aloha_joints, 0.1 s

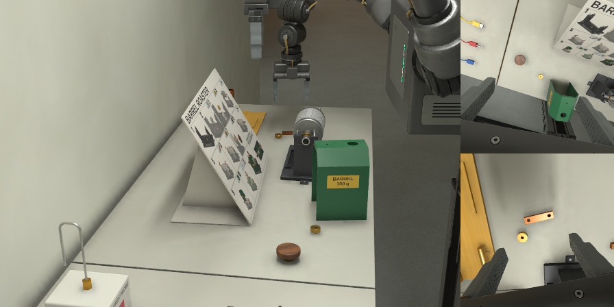R joints 121 60 -131 129 -70 3 60, 394 -397 127, 1 1 -100, -100 -6 -1, 84. L joints 156 24 -139 94 -78 56 139, 473 304 459, 0 0 -100, 0 -100 0, 110. Torso joints 837. Base. Camera 422 1604 754, 8 -92 -38, -100 -8 -3
[2.727, 0.428, -2.423, 1.646, -1.362, 0.973, 2.429, 1.00, 2.115, 1.045, -2.291, 2.244, -1.215, 0.059, 1.055, 0.76, 0.837, 0.000, 0.000, 0.000]

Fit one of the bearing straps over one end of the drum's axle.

[2.725, 0.426, -2.425, 1.644, -1.362, 0.973, 2.427, 1.00, 1.930, 1.080, -2.240, 2.191, -1.193, -0.062, 0.983, 0.76, 0.837, 0.000, 0.000, 0.000]
